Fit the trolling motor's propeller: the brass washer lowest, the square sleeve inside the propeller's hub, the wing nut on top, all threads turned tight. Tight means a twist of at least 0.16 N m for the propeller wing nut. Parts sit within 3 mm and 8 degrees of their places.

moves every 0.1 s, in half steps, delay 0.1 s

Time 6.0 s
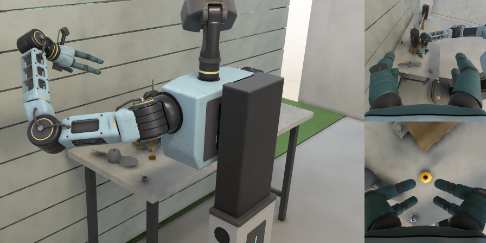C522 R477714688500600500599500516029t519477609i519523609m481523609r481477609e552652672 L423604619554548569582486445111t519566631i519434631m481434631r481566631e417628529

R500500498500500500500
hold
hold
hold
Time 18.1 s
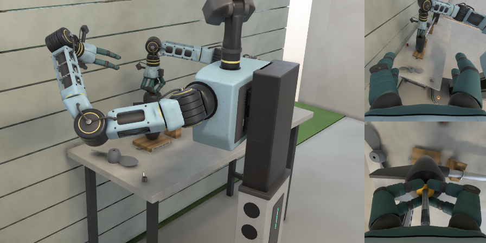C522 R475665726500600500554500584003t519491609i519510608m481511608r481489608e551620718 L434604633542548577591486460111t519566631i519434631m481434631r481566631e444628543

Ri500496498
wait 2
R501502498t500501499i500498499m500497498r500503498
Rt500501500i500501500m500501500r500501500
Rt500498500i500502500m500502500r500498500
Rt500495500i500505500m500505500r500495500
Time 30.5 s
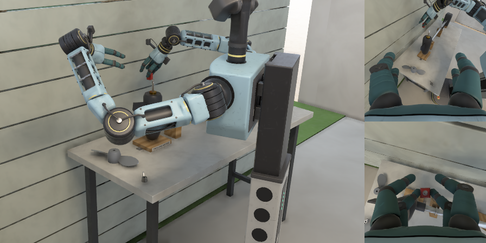C522 R468644752448582526546500589036t519474631i519526631m481516634r481484634e571613745 L437604634528548583596486476111t519566631i519434631m481434631r481566631e462628547

R541442379498532499500
R541466386498530499500
R540488399500528500500
R532502423500522500500
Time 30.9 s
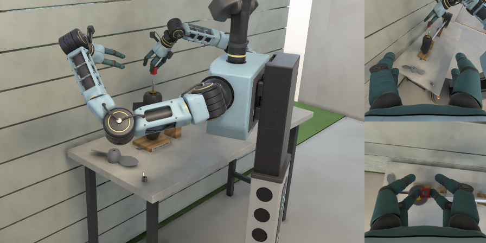C522 R474633734454582534560500580036t519474631i519526631m481516634r481484634e566609745 L437604633528548583596486476111t519566631i519434631m481434631r481566631e462628547

R523508446500516500500
R515506469
R508504484
hold
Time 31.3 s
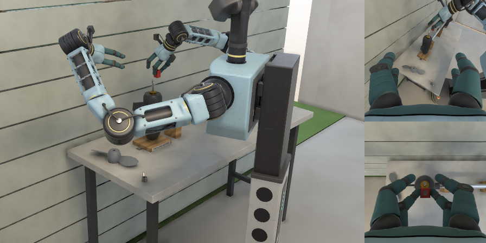C522 R478634724457581539567500574036t519474631i519526631m481516634r481484634e562609745 L437604633528548583596486476111t519566631i519434631m481434631r481566631e462628547

hold
hold
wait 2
R489502510
R478506519
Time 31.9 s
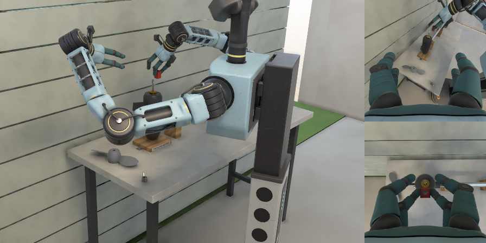C522 R478634723458582539568500574036t519474631i519526631m481516634r481484634e562609745 L437604633528548583596486476111t519566631i519434631m481434631r481566631e462628547

R471510526
R472514525
R482516517500500500500
R492518509
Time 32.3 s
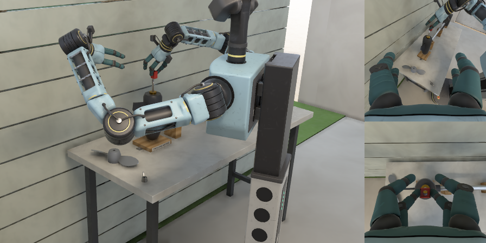C522 R473636727458582539568500573036t519474631i519526631m481516634r481484634e560609745 L437604634527548583596486476111t519566631i519434631m481434631r481566631e462628547

R499518502
R502518501
R501512498
hold
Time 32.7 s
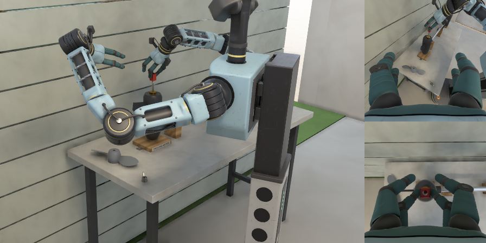C522 R473639728458582539568500573036t519474631i519526631m481516634r481484634e560610745 L437604633527548583596486476111t519566631i519434631m481434631r481566631e462628547

hold
hold
hold
R503510499
R503522499
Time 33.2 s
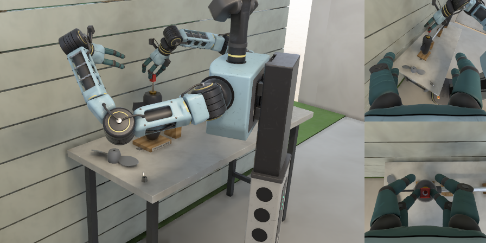C522 R473640728458582539568500574036t519474631i519526631m481516634r481484634e560610745 L437604633528548583596486476111t519566631i519434631m481434631r481566631e462628547

R503534499
R501542498
R501544498
R503546499
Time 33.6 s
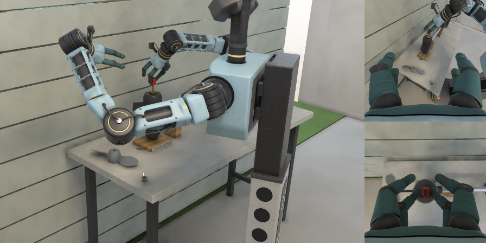C522 R473645728458582539568500574036t519474631i519526631m481516634r481484634e561612745 L437604633528548583596486476111t519566631i519434631m481434631r481566631e462628547

R503538499
R504532498
hold
hold
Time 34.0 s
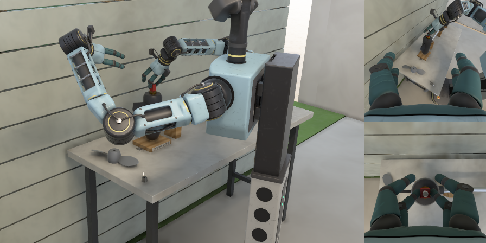C522 R473651728458582539568500573036t519474631i519526631m481516634r481484634e562614745 L437604633528548583596486476111t519566631i519434631m481434631r481566631e462628547

R501502498
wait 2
Rm500493498r500507498
Rm500499500r500499500
Rt500498500i500502500m500502500r500498500
Rt500495500i500505500m500504500r500496500
Rt500489500i500511500m500514498r500486498
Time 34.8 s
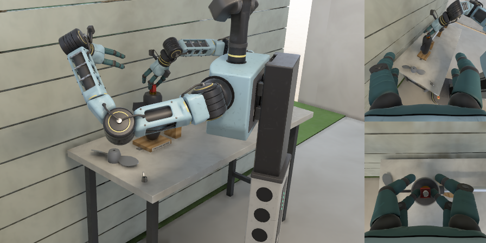C522 R473652728458582539568500574036t519474631i519526631m481517634r481482634e562614745 L437604633528548583596486476111t519566631i519434631m481434631r481566631e462628547

Rt500479500i500522500m500530496r500471496
Rt500485500i500516500m500525497r500475497
Rt500493500i500508500m500516498r500484498
Rm500505499r500495499
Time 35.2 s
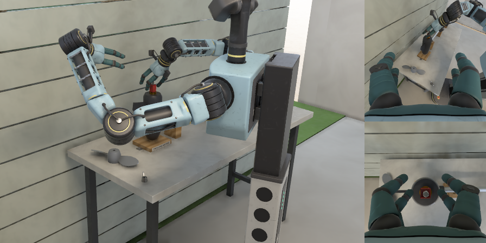C522 R473652728458582539568500574070t519456632i519543632m481539632r481461632e562614745 L437604633528548583596486476111t519566631i519434631m481434631r481566631e462628547

Rt500502500m500500499
Ri500499500
hold
R503492499
R503478499
R499454497
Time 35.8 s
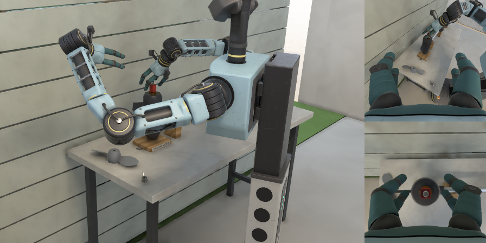C522 R473652728458582539568500574071t519457631i519544631m481543631r481457631e562614745 L437604633528548583596486476111t519566631i519434631m481434631r481566631e462628547

R495428489500496500500e487474498
R480416472500488500500
R458422444500478500500
R437442418500470500500
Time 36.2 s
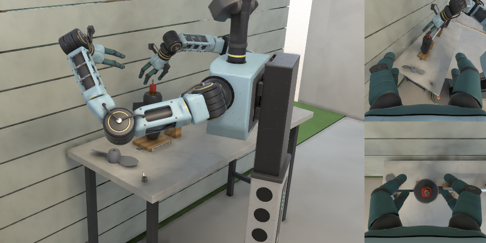C522 R472645727457582538567500574071t519457631i519544631m481543631r481457631e560611745 L437604634527548583596486476111t519566631i519434631m481434631r481566631e462628547

R422466401500464500500
R417494393500462500500
R417518393500460500500
R423544399500460500500
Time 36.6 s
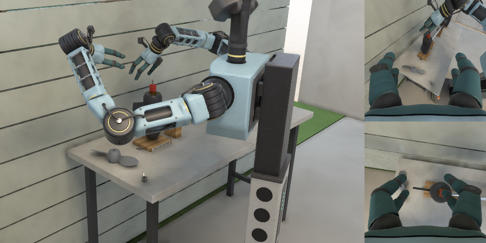C522 R460636713452582530553500585071t519457631i519544631m481543631r481457631e546608742 L437604633527548583596486476111t519566631i519434631m481434631r481566631e462628547

R427568407500460500500
R435588417500460500500
R442602424497462501500
R448612433497462501500e464540479
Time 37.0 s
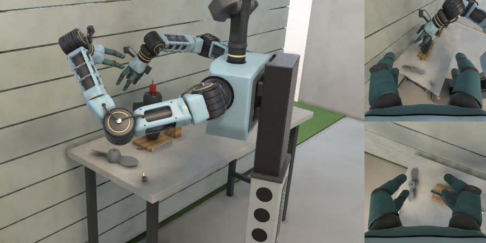C522 R448645698447583520533499594071t519457631i519544631m481543631r481457631e534611736 L437604633527548583596486476111t519566631i519434631m481434631r481566631e462628547

R455620442497460501500e469548477
R460626448499460502500e474552478
R466630454499460502500e478556479
R473636461499460502500e481558478
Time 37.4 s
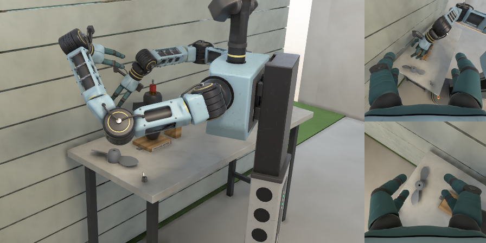C522 R439662688445583508513500599071t519457631i519544631m481543631r481457631e528618733 L437604633527548583596486476111t519566631i519434631m481434631r481566631e462628546

R476638467500460500500
R482638476500462500500
R488636482500462500500
R493620488499468502500
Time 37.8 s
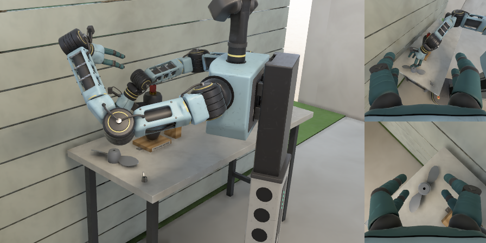C522 R435684681445584496492500600071t519457631i519544631m481543631r481457631e526626729 L437604633527548583596486476111t519566631i519434631m481434631r481566631e462628546

R498594496499478502500
R503562499499488502500
R503534502
hold
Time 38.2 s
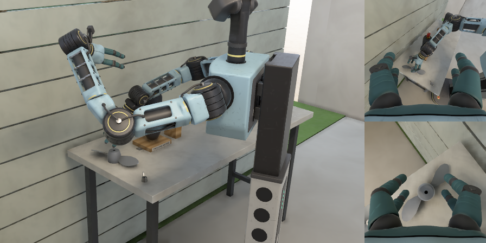C522 R433699680446584488478500598071t519457631i519544631m481543631r481457631e525633727 L437604633527548583596486476111t519566631i519434631m481434631r481566631e462628546

hold
hold
hold
hold
hold
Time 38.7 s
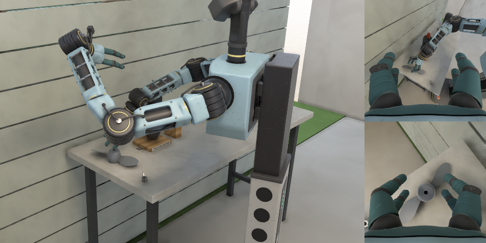C522 R433702680446583487477500597071t519457631i519544631m481543631r481457631e525634726 L437604633528548583596486476111t519566631i519434631m481434631r481566631e462628546

hold
R503498502
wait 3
R502512501
R502528501
R504550501500498500500
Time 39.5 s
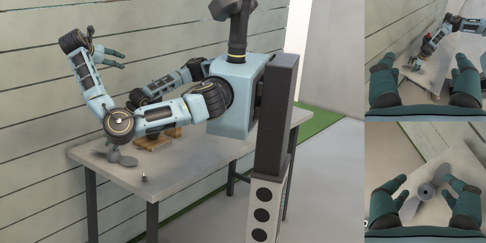C522 R433702680446583487477500597071t519457631i519544631m481543631r481457631e525634726 L437604633528548583596486476111t519566631i519434631m481434631r481566631e462628546

R504562501
R504564501
R504554501
R504534501
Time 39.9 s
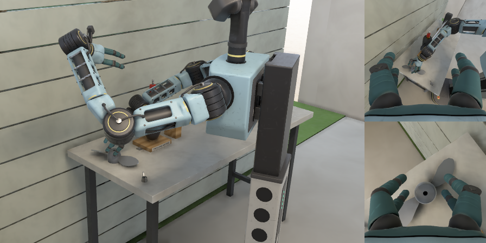C522 R434711680446583487476500597071t519457631i519544631m481543631r481457631e525638724 L437604633527548583596486476111t519566631i519434631m481434631r481566631e462628546

hold
hold
hold
hold
